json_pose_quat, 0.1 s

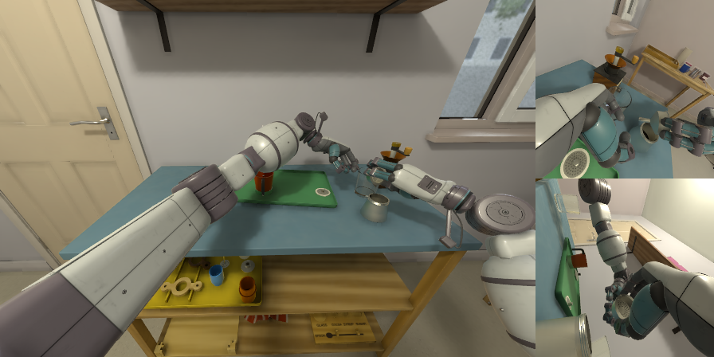R 842 -188 1034, 86 40 -32, -13 77 63, 47, tips 22 24 153, 34 91 154, 9 92 154. L 908 -119 1005, -61 -50 -62, -74 65 20, 14, tips 25 -34 133, 26 -83 135, 9 -54 92. Camera 254 23 1303, 85 22 -47, 25 -97 0
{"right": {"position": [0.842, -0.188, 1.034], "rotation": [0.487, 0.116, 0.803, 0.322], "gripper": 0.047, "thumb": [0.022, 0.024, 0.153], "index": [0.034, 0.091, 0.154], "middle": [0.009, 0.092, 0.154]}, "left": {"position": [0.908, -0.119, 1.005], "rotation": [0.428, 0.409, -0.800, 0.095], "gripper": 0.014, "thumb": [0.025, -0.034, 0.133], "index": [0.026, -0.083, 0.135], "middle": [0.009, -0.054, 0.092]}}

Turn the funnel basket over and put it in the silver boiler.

{"right": {"position": [0.840, -0.190, 1.038], "rotation": [0.434, 0.182, 0.833, 0.291], "gripper": 0.032, "thumb": [0.022, 0.038, 0.151], "index": [0.033, 0.084, 0.153], "middle": [0.009, 0.085, 0.152]}, "left": {"position": [0.912, -0.108, 0.996], "rotation": [0.364, 0.454, -0.810, 0.072]}}
